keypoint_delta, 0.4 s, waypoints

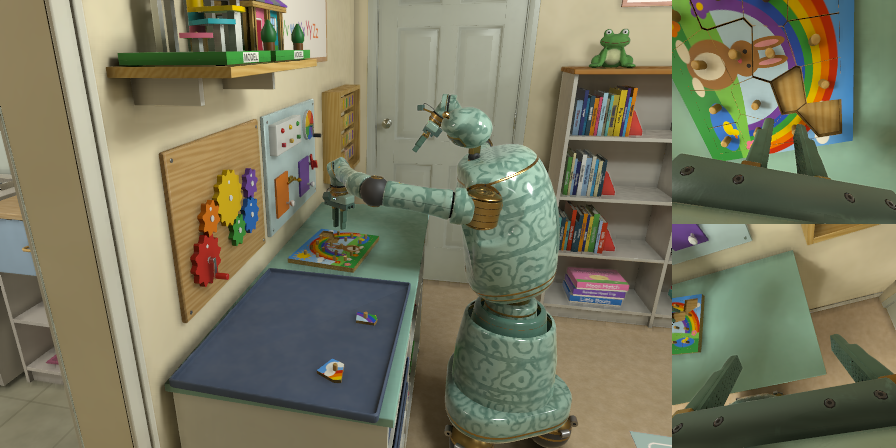R 334 388 1992, -54 83 14, 25 0 97, 110. L 6 616 1672, 0 100 0, -71 0 71, 26. Base. Camera 686, 0 34 94, 100 1 0

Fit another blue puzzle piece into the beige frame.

R500500499500500501500499501 L517488357517501509485500488 B500500500
